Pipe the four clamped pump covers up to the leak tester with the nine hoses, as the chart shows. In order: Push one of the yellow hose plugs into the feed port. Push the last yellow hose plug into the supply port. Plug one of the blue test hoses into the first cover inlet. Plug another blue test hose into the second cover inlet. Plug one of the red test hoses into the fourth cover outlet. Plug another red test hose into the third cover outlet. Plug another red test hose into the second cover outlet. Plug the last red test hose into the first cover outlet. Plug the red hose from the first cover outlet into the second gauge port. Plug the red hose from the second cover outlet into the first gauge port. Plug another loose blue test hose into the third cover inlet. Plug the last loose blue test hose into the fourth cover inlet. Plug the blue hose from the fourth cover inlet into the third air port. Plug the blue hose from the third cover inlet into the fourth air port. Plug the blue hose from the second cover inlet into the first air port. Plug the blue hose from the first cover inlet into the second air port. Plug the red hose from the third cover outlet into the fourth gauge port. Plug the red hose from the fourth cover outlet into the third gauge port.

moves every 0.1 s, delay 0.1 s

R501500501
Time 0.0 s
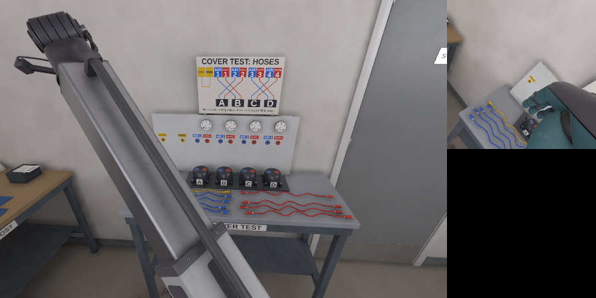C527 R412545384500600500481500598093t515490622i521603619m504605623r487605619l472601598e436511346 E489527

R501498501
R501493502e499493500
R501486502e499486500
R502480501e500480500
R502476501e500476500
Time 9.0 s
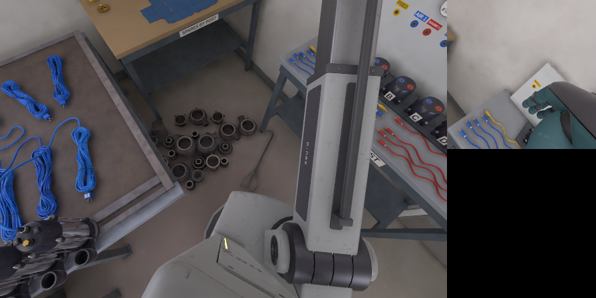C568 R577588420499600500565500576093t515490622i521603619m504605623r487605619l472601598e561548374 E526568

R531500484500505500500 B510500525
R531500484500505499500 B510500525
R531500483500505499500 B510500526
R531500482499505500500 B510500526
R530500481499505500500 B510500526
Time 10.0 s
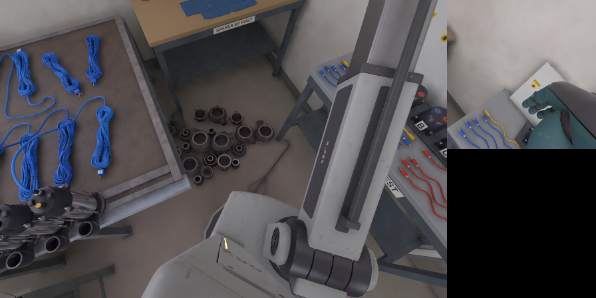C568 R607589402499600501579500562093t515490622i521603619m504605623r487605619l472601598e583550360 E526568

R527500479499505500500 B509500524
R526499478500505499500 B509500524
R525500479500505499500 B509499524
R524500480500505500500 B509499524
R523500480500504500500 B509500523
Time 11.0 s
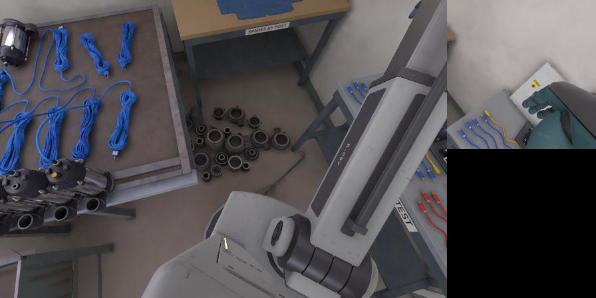C568 R632589380499600500588500547093t515490622i521603619m504605623r487605619l472601598e601551343 E526568

R517500482500504500500 B506499518
R516500482500503500500 B506500517
R515500483499503500500 B506500516
R513500485499503500500 B506500515
R513500487500503500500 B506500514
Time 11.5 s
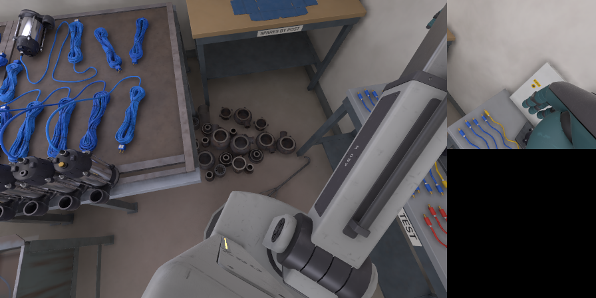C568 R641589370499600501591500541093t515490622i521603619m504605623r487605619l472601598e607551336 E526568

R512500487500503500500 B505500513
R510500488 B504500512
R509500489500502500500 B504500511
R509500490500502499500 B504500510
R508500492500502500500 B503499509
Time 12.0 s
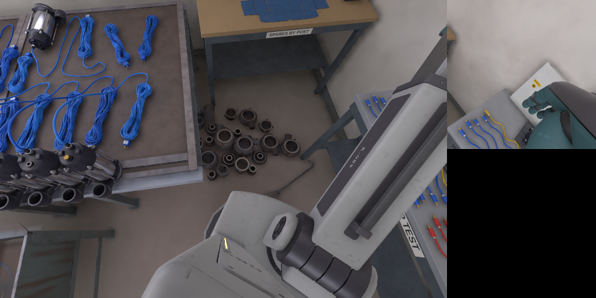C568 R647589362499600500593501537093t515490622i521603619m504605623r487605619l472601598e611551330 E526568

R506500493500502500500 B502499507
R505500494 B502500505
R504500496 B502500504
R503500498 B502500503
B501500502
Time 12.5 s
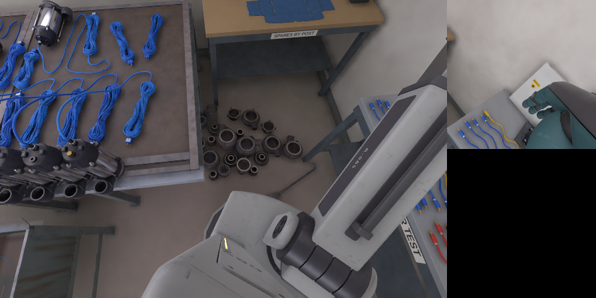C568 R650589358500600501594500534093t515490622i521603619m504605623r487605619l472601598e613551328 E526568

R502501499
hold
R501500500
hold
hold
hold
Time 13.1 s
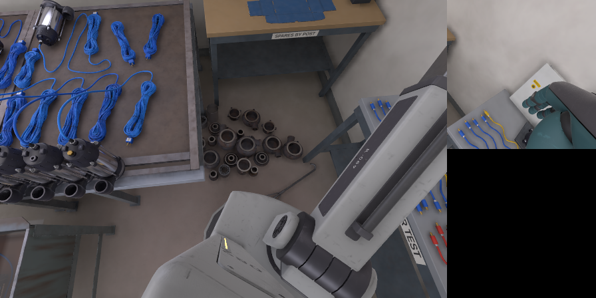C568 R650589358500600501594500534093t515490622i521603619m504605623r487605619l472601598e614552327 E526568

B506497500
B518492500
B533485500
B542481500
B543481500
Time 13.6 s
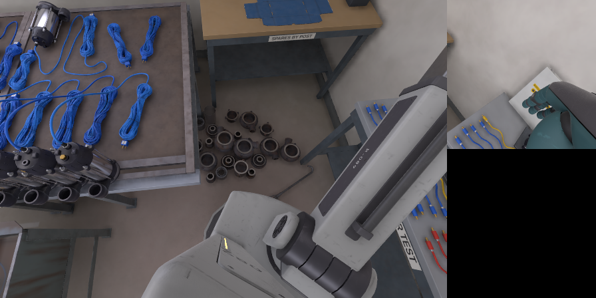C568 R652584363500600501594500534093t515490622i521603619m504605623r487605619l472601598e616548332 E526568

B535484500
B521490500
hold
hold
hold
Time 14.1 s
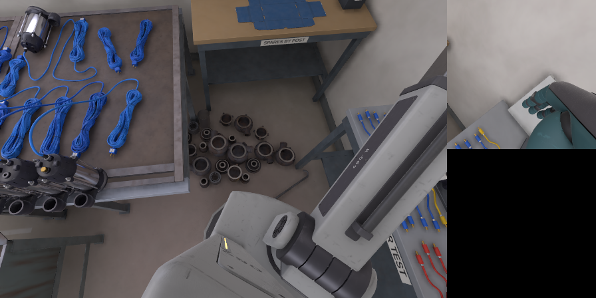C568 R655585361499600500593500536093t515490622i521603619m504605623r487605619l472601598e618547329 E526568

hold
hold
hold
hold
hold
E495498
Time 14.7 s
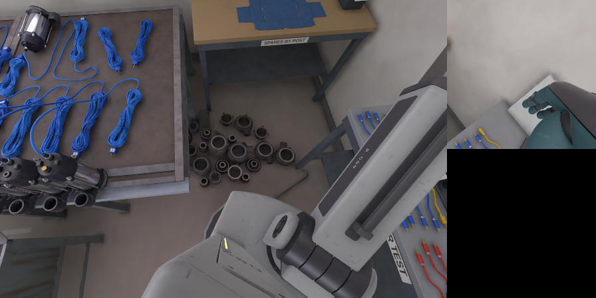C569 R650586362500600500594500535093t515490622i521603619m504605623r487605619l472601598e614548331 E526568

E477491
E449481
E417470
E388460
E363451
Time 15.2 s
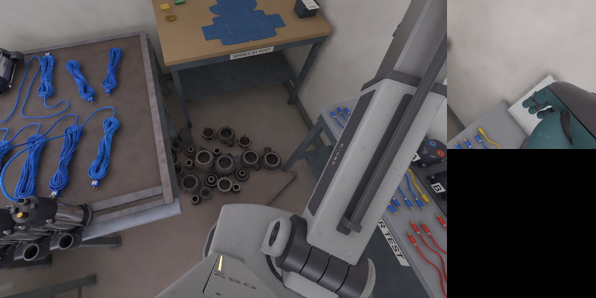C564 R628585386500600500587500550093t515490622i521603619m504605623r487605619l472601598e597548349 E517564

E346444
E337441
E336441
E344444
E360450
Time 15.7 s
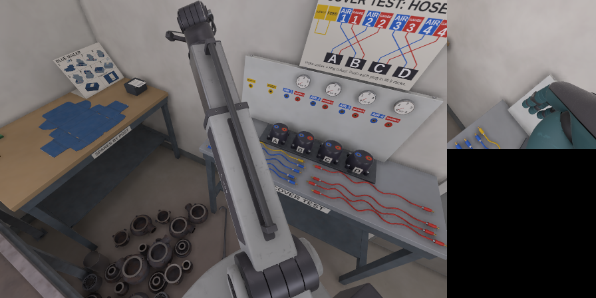C548 R483592426499600500524500597093t515490622i521603619m504605623r487605619l472601598e488554378 E467546

E384458
E415469
E448481
hold
hold
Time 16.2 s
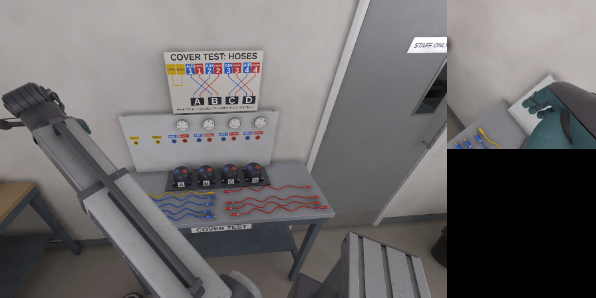C535 R375593386499600500468500595093t515490622i521603619m504605623r487605619l472601598e405556348 E438536

hold
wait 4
Ri499500500m500496501r500499500
Ri497500500m500479500r500485503l500495503
Ri496500500m501449487r500456498l502473507
Ri495500500m502441471r503434474l506447497
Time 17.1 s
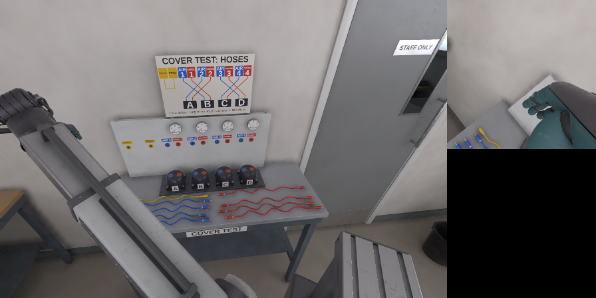C535 R371595378500600500463500593093t515490622i521603619m504603623r487605620l472601598e403558342 E436535

Rm502456469r504443459l509440476
Rm501479478r504469465l508458469
Rr502490478
Rm500496493r500498494l502494487
R499501501t500501500i500499500r500498494l502498493
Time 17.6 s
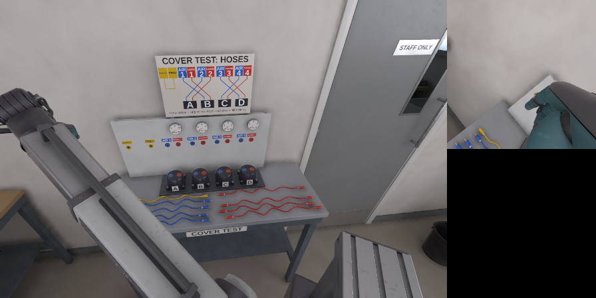C535 R371595378500600500463500593066t515490622i515603619m506540593r491533585l480536580e403558342 E436535

R500509505500499501500t500505500i500496501
R500520510499499503500t500508500i500493502
R501533517498499506500t500511500i500491503r500500499
R501543522498498508500t500511500
R501550526498498509500t500512500i500494501
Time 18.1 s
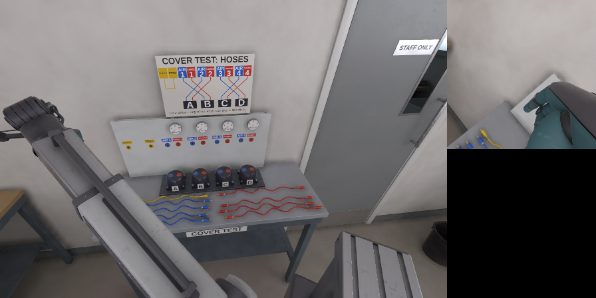C535 R371601380497600499462500593057t515496622i515598620m506537587r491531578l482533570e405565345 E436535

R501555528498499510500t500511500i500494501
R502557529497500511500t500510500i500491501
R502558529497501511500t500507500
R502558529496502511500t500505500i500492501
R501559529496503512500t500504500i500491501
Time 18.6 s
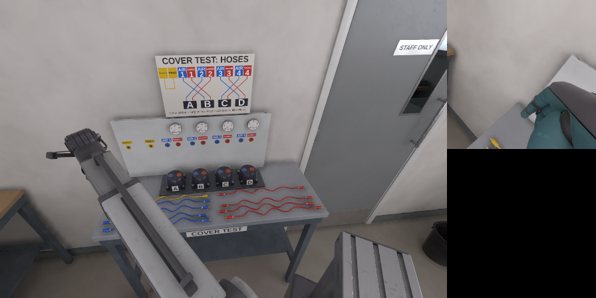C535 R371631395478597493461498592033t515513622i516586622m506536587r491531578l482533570e414591358 E436535

R501559529497505512500t500504500i499489500
R502559529497506512500t500504500i499488500
R502558528497506512500t500506500i500493500
R502559528497507512500t500506500i500494500
R501559527497508511500t500506500i500495500
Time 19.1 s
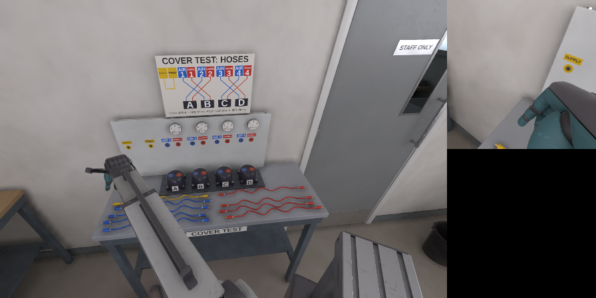C535 R371662410457589488469497595020t515519622i515571623m506536587r491531578l482533570e420620371 E436535

R501559525497508511500t500503500
R501555516498508510500t500504500
R501550508498507508500t500503499i500496499m500500499
R501540503498506506500t501513496i502486497m500499497r500499497l501499498
R500529501499504504500t500502500i500501500m500500499r500500499l501500500
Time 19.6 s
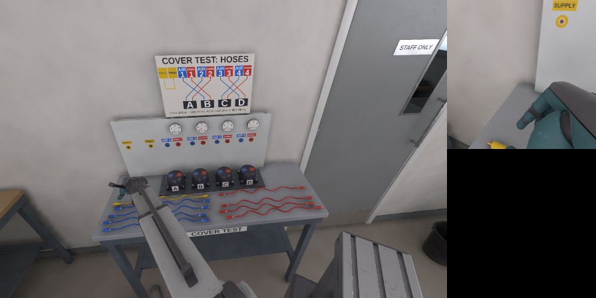C535 R371691419440579491482498598010t515526622i515566623m506536587r491531578l482533570e424649378 E436535

R500515500t501508498i501495499r500500499l501500500
R500505500t502518493i503484495m501499497r500499497l501500498
R500501500t504531484i506468486m501498496r500499496l501499496
Rt499492503i498510502m500500501r500500501l500500502
Rl500501502
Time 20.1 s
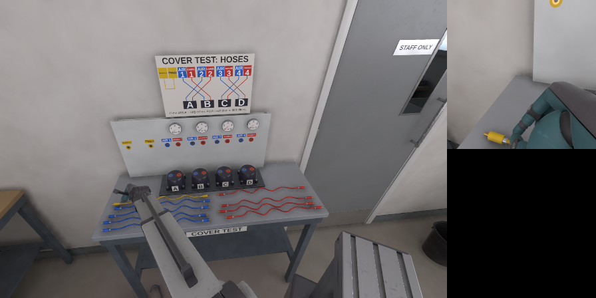C535 R371698420436577492486498599000t517542617i518551620m507535583r492530575l482532568e424656377 E436535

Rl500501502
R499501500l500501502
R498501499
hold
hold
